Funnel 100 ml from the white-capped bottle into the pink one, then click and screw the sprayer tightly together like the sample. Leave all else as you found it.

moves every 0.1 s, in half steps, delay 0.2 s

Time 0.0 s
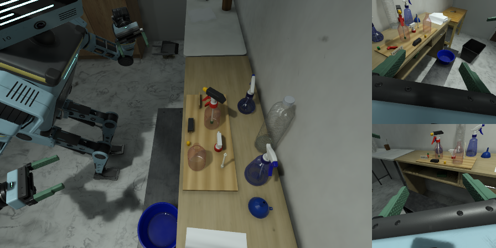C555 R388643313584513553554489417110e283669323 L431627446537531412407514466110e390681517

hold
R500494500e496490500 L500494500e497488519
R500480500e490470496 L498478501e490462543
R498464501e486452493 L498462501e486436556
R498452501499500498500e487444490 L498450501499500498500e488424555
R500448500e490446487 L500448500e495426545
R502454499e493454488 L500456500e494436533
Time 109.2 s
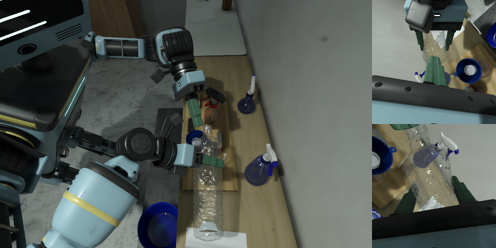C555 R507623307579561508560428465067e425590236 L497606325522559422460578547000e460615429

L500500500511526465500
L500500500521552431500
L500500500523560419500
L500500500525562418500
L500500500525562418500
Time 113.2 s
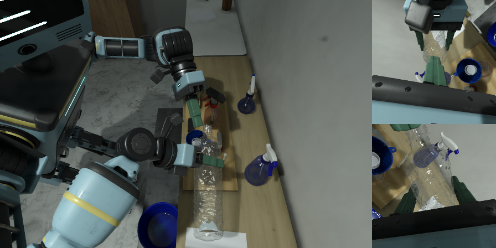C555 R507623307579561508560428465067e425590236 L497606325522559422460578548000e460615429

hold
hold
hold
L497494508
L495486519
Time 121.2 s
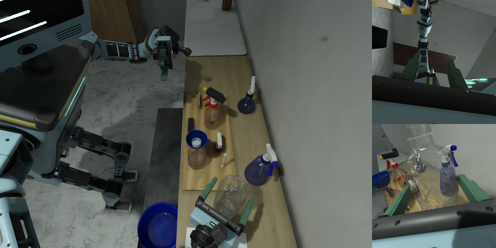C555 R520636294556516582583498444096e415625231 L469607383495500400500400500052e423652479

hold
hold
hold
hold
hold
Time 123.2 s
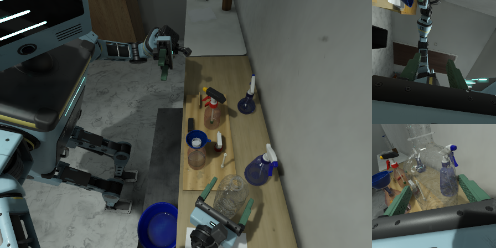C555 R520636294556516582583498444096e415625231 L469607383495500400500400500052e423652479

hold
hold
hold
hold
hold
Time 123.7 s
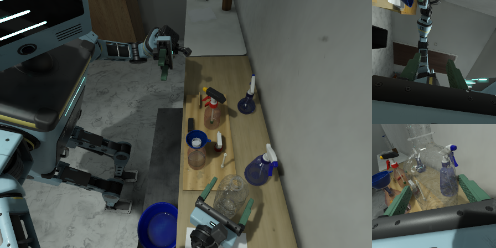C555 R520636294556516582583498444096e415625231 L469607383495500400500400500052e423652479

hold
hold
hold
hold
hold
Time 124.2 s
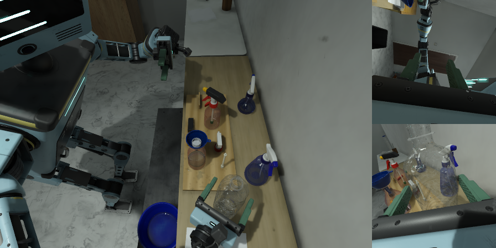C555 R520636294556516582583498444096e415625231 L469607383495500400500400500052e423652479

hold
hold
hold
hold
hold
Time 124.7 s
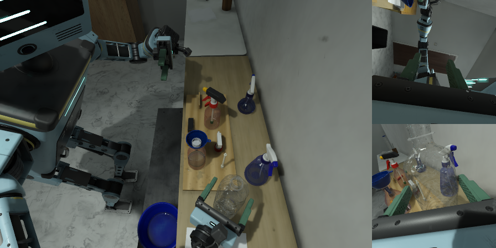C555 R520636294556516582583498444096e415625231 L469607383495500400500400500052e423652479

hold
hold
hold
hold
hold
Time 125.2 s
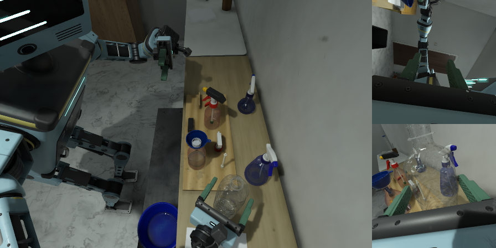C555 R520636294556516582583498444096e415625231 L469607383495500400500400500052e423652479

hold
hold
hold
hold
hold
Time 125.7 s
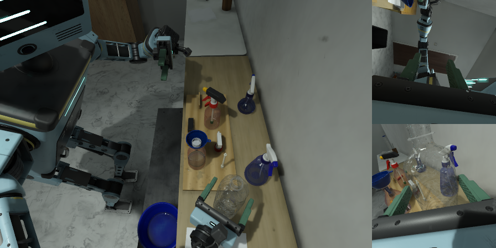C555 R520636294556516582583498444096e415625231 L469607383495500400500400500052e423652479

hold
hold
hold
hold
hold
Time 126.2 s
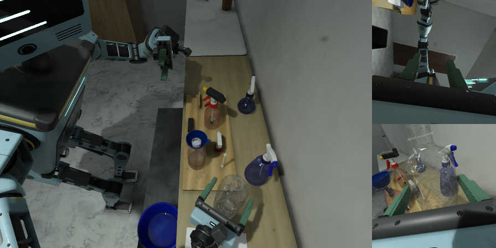C555 R520636294556516582583498444096e415625231 L469607383495500400500400500052e423652479

hold
hold
hold
hold
hold
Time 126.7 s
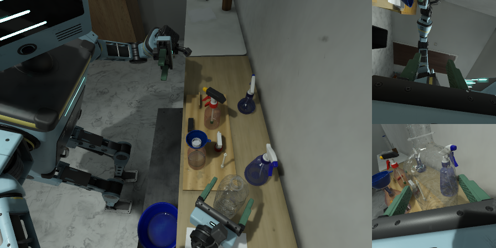C555 R520636294556516582583498444096e415625231 L469607383495500400500400500052e423652479

hold
hold
hold
hold
hold
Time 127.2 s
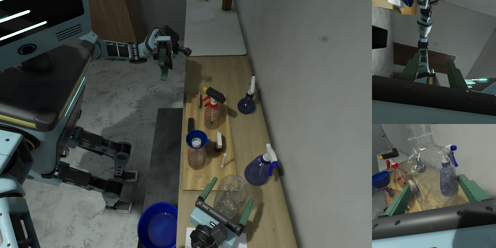C555 R520636294556516582583498444096e415625231 L469607383495500400500400500052e423652479

hold
hold
hold
hold
hold
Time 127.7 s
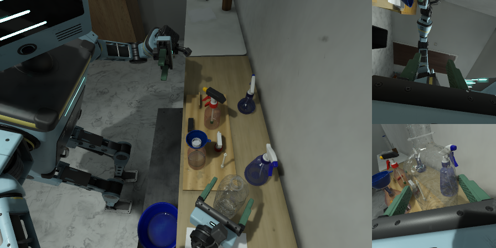C555 R520636294556516582583498444096e415625231 L469607383495500400500400500052e423652479

hold
hold
hold
hold
hold
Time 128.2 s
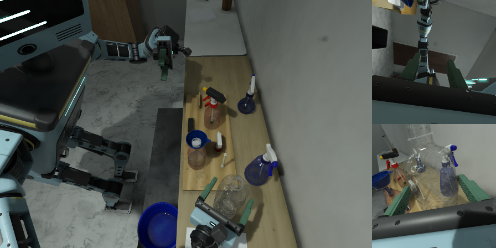C555 R520636294556516582583498444096e415625231 L469607383495500400500400500052e423652479

hold
R494498490
R486496478
R472492459
R461488447496500500500
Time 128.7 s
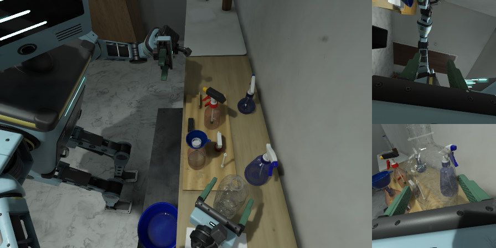C555 R520636293556516582583498444096e414625230 L469607383495500400500400500052e423652479

R449484450485500500500
R443478467471500503496
R442474496457500505500
R446474520446500505496
R456478546441496505496
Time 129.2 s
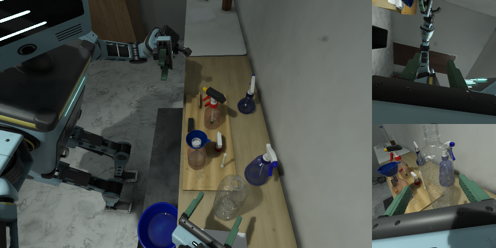C555 R509632282556525579583493444096e403618223 L469607383495500400500400500052e423652479

R471480566440494507500
R482482583437492511496
R488482592436492512500e600452549
R493484598436490513496e619440572
R497490598439490514500e621438595
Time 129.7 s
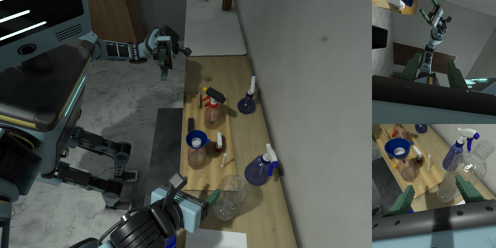C555 R498626296550566557586472458085e407606224 L469607383495500400500400500052e423652479

R502498599442488517496e616440614
R507506601445486518500e607440633
R510516591451486518496
R509524574461488516500
R505530550474492511496
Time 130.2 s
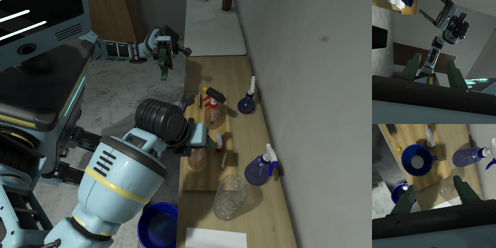C555 R498625322534593516594469485077e438589251 L469607383495500400500400500052e423652479

R502530521
R499522503498498501496
R499510498
R500502500502500499496
hold
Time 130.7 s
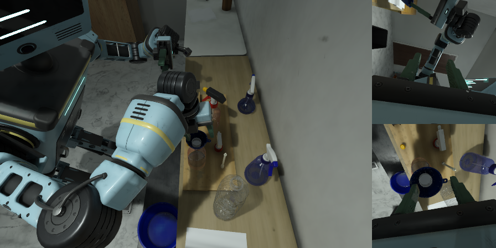C555 R500631333525597498597475497065e448587268 L469607383495500400500400500052e423652479

R500500500500500500496
hold
R500500500500500500496
hold
R500500500500500500496
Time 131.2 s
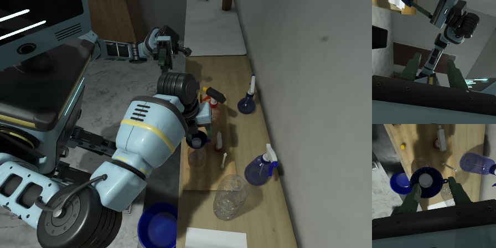C555 R500632333525597498597474497057e448587267 L469607383495500400500400500052e423652479

hold
R500500500500500500463
hold
R500502500
hold
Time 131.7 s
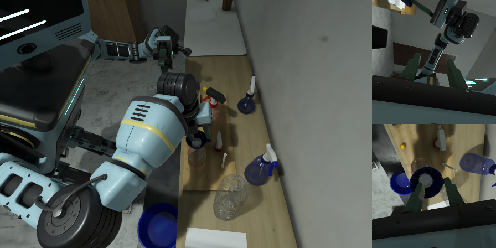C555 R500632333526597498597474497035e448587267 L469607383495500400500400500052e423652479

R500506500
R500508500
R500510500
R500510500
R498508501
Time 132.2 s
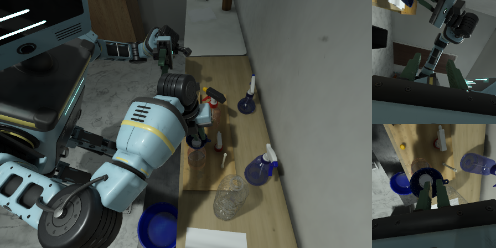C555 R500633333526597498597474497012e448588267 L469607383495500400500400500052e423652479

R498506501
R500504500
hold
hold
hold
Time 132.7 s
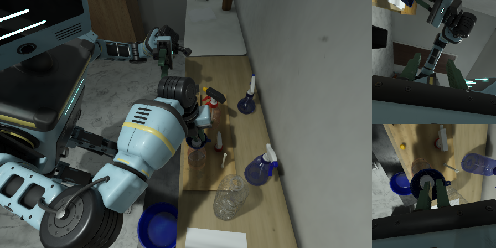C555 R500635333526597498597474497012e448589267 L469607383495500400500400500052e423652479

hold
hold
hold
hold
hold
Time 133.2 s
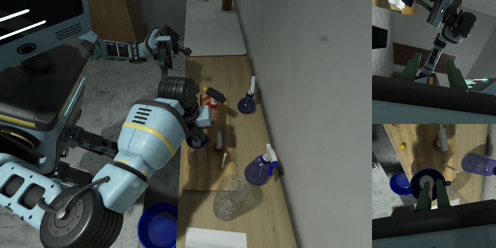C555 R500635333526597498597474497012e448589267 L469607383495500400500400500052e423652479

R500504500
R499508498
R499510498
R500510500
R500510500
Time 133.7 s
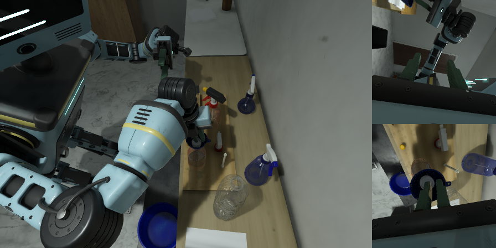C555 R500635333526597498597474497012e448589267 L469607383495500400500400500052e423652479

R500510500
R500510500
R500510500
R500510500
R500510500
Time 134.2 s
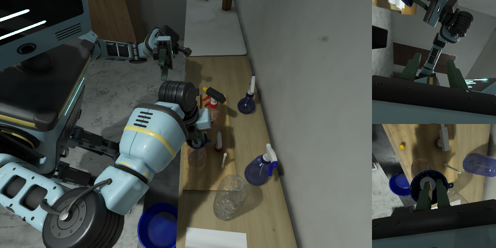C555 R500638333526597498597474497012e448591267 L469607383495500400500400500052e423652479

hold
R500500500
hold
hold
hold
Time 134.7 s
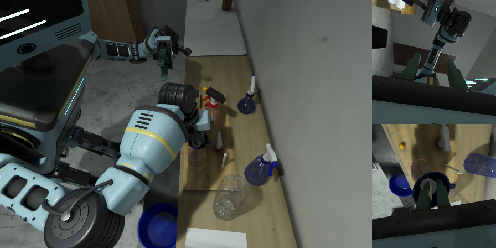C555 R500639333526597498597474497012e448591266 L469607383495500400500400500052e423652479

hold
hold
hold
R500500500500500500497
hold
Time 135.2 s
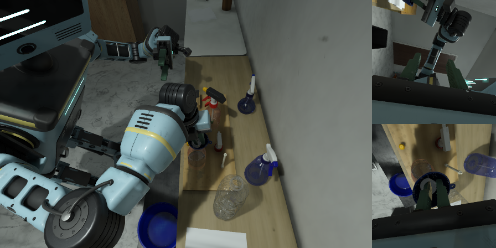C555 R500639333526597498597474497012e448591267 L469607383495500400500400500052e423652479

R500500500500500500497
hold
hold
hold
hold
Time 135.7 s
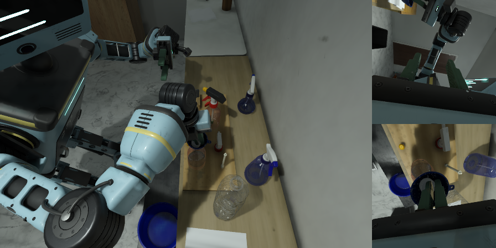C555 R500639333526597498597474497006e448591267 L469607383495500400500400500052e423652479

R499502498500500500506
hold
hold
R500502500
hold
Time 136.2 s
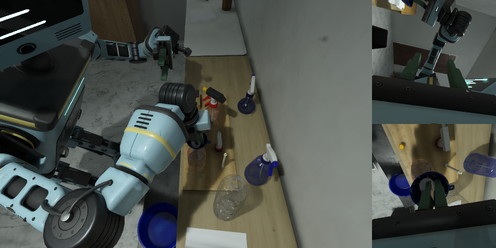C555 R500639333526597499597474497005e448591266 L469607383495500400500400500052e423652479

hold
R500500500
R500498500
R500490500
R500482500
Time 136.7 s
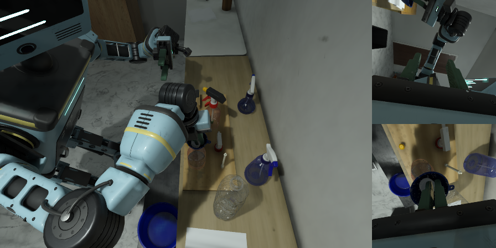C555 R500639333526597498597474497005e448591266 L469607383495500400500400500052e423652479

R500474500
R500468500
R500462500
R500460500
R500470500
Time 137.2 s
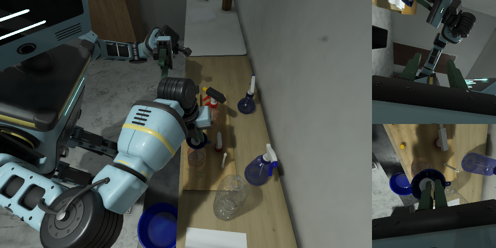C555 R500634333526597498597474497005e448589267 L469607383495500400500400500052e423652479

R500480500
R500490500
hold
hold
hold
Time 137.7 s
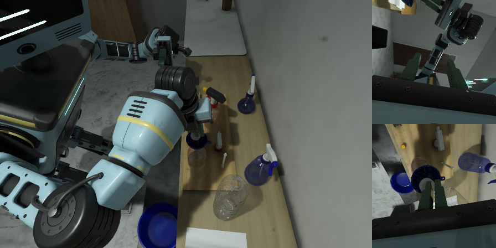C555 R499627333526597498597474497005e448586268 L469607383495500400500400500052e423652479

hold
hold
hold
hold
hold
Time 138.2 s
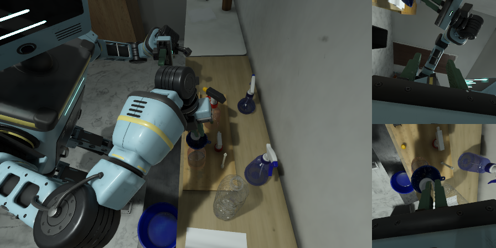C555 R499627333526597498597474497005e448586268 L469607383495500400500400500052e423652479

hold
hold
hold
hold
hold
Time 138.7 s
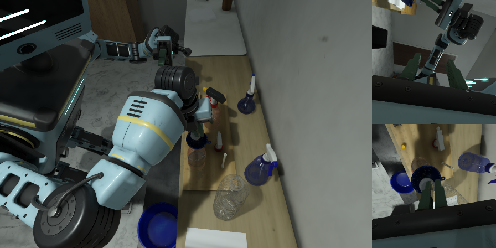C555 R499627333526597498597474497005e448586268 L469607383495500400500400500052e423652479

hold
hold
hold
hold
hold
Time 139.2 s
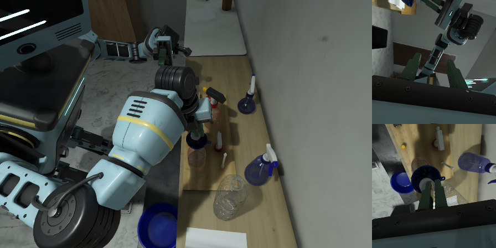C555 R499627333526597498597474497005e448586268 L469607383495500400500400500052e423652479

hold
hold
hold
hold
hold
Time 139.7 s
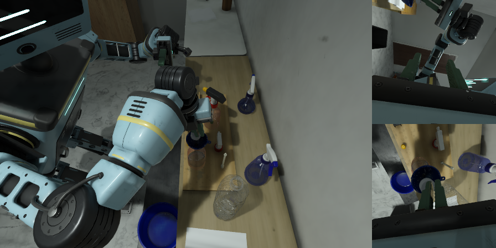C555 R499627333526597498597474497005e448586268 L469607383495500400500400500052e423652479

hold
hold
hold
hold
hold
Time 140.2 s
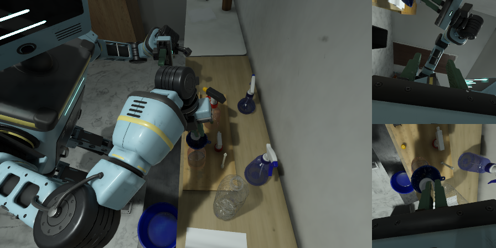C555 R499627333526597498597474497005e448586268 L469607383495500400500400500052e423652479

hold
hold
hold
hold
hold
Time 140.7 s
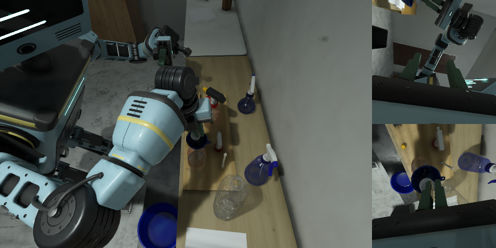C555 R499627333526597498597474497005e448586268 L469607383495500400500400500052e423652479

hold
hold
hold
hold
hold
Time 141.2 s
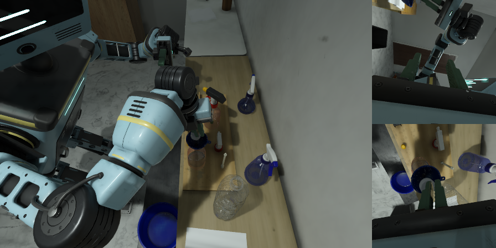C555 R499627333526597498597474497005e448586268 L469607383495500400500400500052e423652479

hold
R500488500
R501476502504500500500
R501472513516500498500
R500480522529502497500
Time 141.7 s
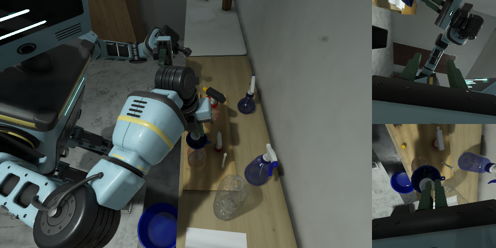C555 R500626333526597498597474497005e447585268 L469607383495500400500400500052e423652479

R498486527540502497500
R498488531545502494500 L502500499
R499488533549502493500 L507500497500498500500
R499488533550500495500 L513500495500496500500
R498488531550500495500e481540458 L523502493500494500500
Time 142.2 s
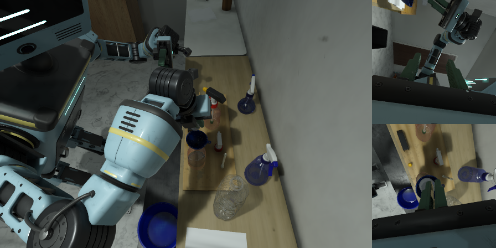C555 R499621339529592525596473488005e445590261 L469607383495500400500400500052e423652479

R500486530548500495500 L532502489500494500500
R498484531548500495500 L540502486500492500500
R498486531547498498500 L547504483500490500500
R497486529548498500500 L550504484502488499500
R497484529548496502500 L550504484502488499500
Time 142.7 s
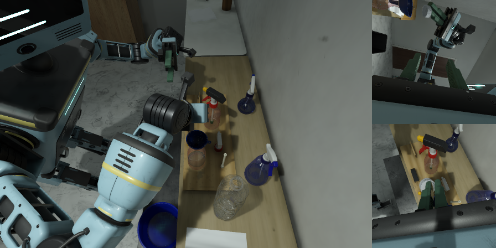C555 R499617347534571562594476476005e441601251 L476608381500500400501400500052e426651476

R494484528548494502500 L547502483500488500500
R496484528548494500500 L542502481500490500500
R496482528548494502500 L530502479500492500500
R495482526546494502500 L519502479
R496484521541494500500 L509500479
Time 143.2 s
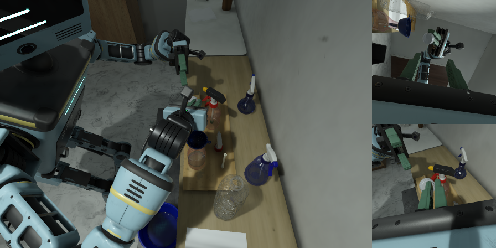C555 R498613355531537587595488472005e437616248 L488609376510500401500400500052e432650471

R496486517535496501500 L505500481
R498490512524498501500 L503500486
R499494507515498500500 L501500493
hold
R501502502503500501500
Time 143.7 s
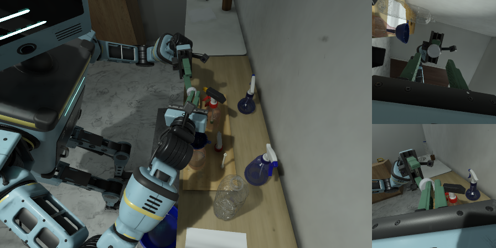C555 R497609360526506596596499474005e436632252 L491609370512500401500400500052e435649468

R500500500 L499500498
hold
hold
hold
hold
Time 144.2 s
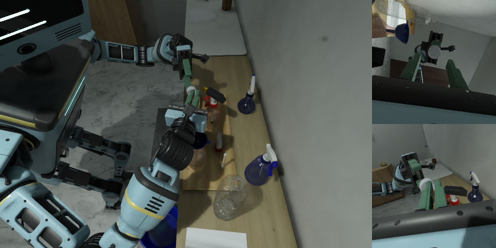C555 R497608361526502597597500474005e435634253 L491609370512500401500400500052e435649468

hold
hold
hold
hold
hold
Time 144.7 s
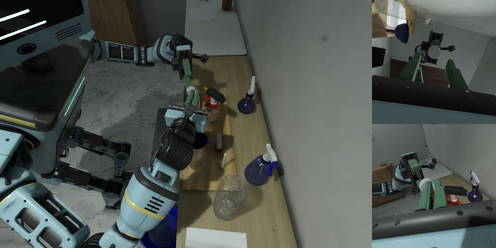C555 R497608361526502597597500474005e435634253 L491609370512500401500400500052e435649468

hold
L502500495500500500490
L505500487
L507500475
L507500471500498500500
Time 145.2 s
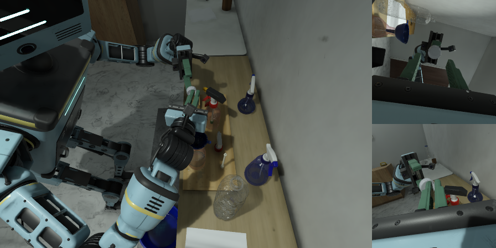C555 R497608361526502597597500474005e435634253 L491609369512500401500400500051e435649467

L507498471
L507498475
L505500481
L502502484
L500500489
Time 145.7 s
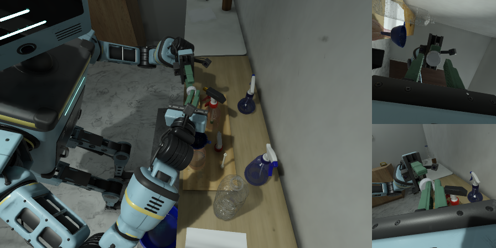C555 R497608361526502597597500474005e435634253 L493608363513500401500400500042e438649463

L500498494
hold
L500500500
L500500500502500499460
L500500500502500499460
